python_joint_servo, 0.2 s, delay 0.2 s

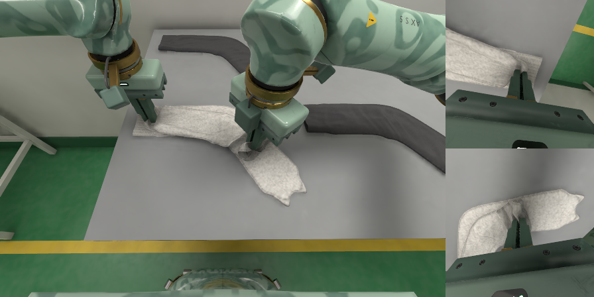R joints 107 24 -75 122 -133 129 104, 444 -61 175, -1 1 -100, -80 -60 0, 4. L joints 126 42 -99 116 131 -103 105, 515 160 164, 0 0 -100, 1 100 0, 3. Torso joints 99. Base. Head 0 60. Camera 256 0 472, 50 0 -87, 0 -100 0
right.servo_j([1.869, 0.426, -1.311, 2.132, -2.324, 2.244, 1.823])
right.gripper.move(0.004)
left.servo_j([2.200, 0.726, -1.731, 2.024, 2.291, -1.797, 1.828])
left.gripper.move(0.003)
torso.move(0.099)
base.move(0.000, 0.000, 0.000)
head.move(-0.001, 1.048)

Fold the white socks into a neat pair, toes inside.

right.servo_j([1.868, 0.422, -1.314, 2.124, -2.327, 2.239, 1.821])
right.gripper.move(0.002)
left.servo_j([2.196, 0.727, -1.732, 2.026, 2.286, -1.794, 1.829])
left.gripper.move(0.000)
head.move(-0.001, 1.046)
